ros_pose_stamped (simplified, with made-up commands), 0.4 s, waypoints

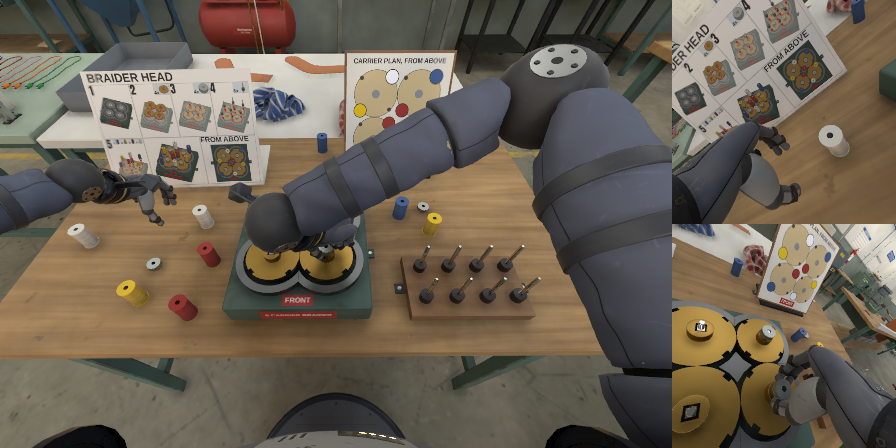R 427 20 115, 0 0 -100, 79 -61 1, 21, tips 15 28 124, 24 64 126, 7 65 125, -10 40 64, -21 39 58. L 570 418 61, 0 0 -100, -100 -4 0, 50, tips 15 -14 124, 24 -79 126, 6 -79 125, -10 -40 66, -21 -39 59. Base. Head 0 52. Camera 126 0 571, 62 0 -78, 0 -100 0
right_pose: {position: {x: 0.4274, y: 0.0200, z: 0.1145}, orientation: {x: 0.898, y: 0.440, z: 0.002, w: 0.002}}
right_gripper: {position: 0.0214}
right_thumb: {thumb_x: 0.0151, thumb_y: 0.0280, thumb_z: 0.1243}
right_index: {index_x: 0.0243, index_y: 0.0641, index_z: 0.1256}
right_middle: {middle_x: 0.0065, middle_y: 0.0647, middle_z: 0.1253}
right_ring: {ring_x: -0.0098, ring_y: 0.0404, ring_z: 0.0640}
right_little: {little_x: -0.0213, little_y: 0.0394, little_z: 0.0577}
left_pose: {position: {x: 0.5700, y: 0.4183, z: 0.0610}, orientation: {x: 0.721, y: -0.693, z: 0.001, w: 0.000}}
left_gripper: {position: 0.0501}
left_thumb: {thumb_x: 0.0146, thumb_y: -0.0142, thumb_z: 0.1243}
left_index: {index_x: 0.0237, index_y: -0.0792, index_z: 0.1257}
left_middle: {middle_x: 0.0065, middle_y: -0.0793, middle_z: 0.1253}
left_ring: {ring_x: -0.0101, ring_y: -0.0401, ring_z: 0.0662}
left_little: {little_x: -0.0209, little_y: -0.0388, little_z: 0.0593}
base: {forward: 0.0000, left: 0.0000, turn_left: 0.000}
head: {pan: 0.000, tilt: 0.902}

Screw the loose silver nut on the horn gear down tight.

right_pose: {position: {x: 0.4271, y: 0.0205, z: 0.1150}, orientation: {x: 0.905, y: 0.425, z: 0.002, w: 0.002}}
right_gripper: {position: 0.0064}
right_thumb: {thumb_x: 0.0170, thumb_y: 0.0466, thumb_z: 0.1184}
right_index: {index_x: 0.0225, index_y: 0.0537, index_z: 0.1222}
right_middle: {middle_x: 0.0058, middle_y: 0.0543, middle_z: 0.1210}
right_ring: {ring_x: -0.0097, ring_y: 0.0404, ring_z: 0.0586}
right_little: {little_x: -0.0209, little_y: 0.0402, little_z: 0.0534}
left_pose: {position: {x: 0.5695, y: 0.4189, z: 0.0613}, orientation: {x: 0.722, y: -0.692, z: 0.003, w: 0.001}}
left_gripper: {position: 0.0500}
left_thumb: {thumb_x: 0.0146, thumb_y: -0.0131, thumb_z: 0.1243}
left_index: {index_x: 0.0233, index_y: -0.0802, index_z: 0.1257}
left_middle: {middle_x: 0.0064, middle_y: -0.0802, middle_z: 0.1252}
left_ring: {ring_x: -0.0102, ring_y: -0.0411, ring_z: 0.0657}
left_little: {little_x: -0.0207, little_y: -0.0388, little_z: 0.0596}
base: {forward: 0.0001, left: 0.0000, turn_left: 0.000}
